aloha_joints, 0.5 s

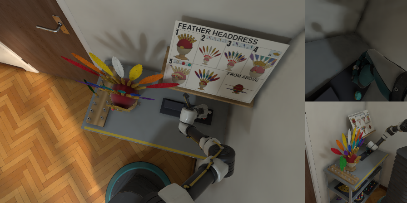R joints -42 53 75 17 -59 150, 56 -705 20, 13 -17 -98, -65 -76 4, 5, tips 18 32 106, 18 60 108, 7 44 65, -10 41 58, -21 41 52. Torso joints 449. Base. Camera 115 -297 1171, 16 -23 -96, -80 -60 1
[-0.738, 0.927, 1.315, 0.289, -1.024, 2.624, 0.05, 0.018, 0.032, 0.106, 0.018, 0.060, 0.108, 0.007, 0.044, 0.065, -0.010, 0.041, 0.058, -0.021, 0.041, 0.052, 0.449, 0.000, 0.000, 0.000]

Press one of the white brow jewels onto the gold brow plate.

[-0.890, 1.023, 1.520, 0.264, -1.043, 2.738, 0.00, 0.018, 0.036, 0.104, 0.019, 0.053, 0.105, 0.007, 0.045, 0.063, -0.011, 0.042, 0.056, -0.021, 0.041, 0.051, 0.449, 0.000, 0.000, 0.000]
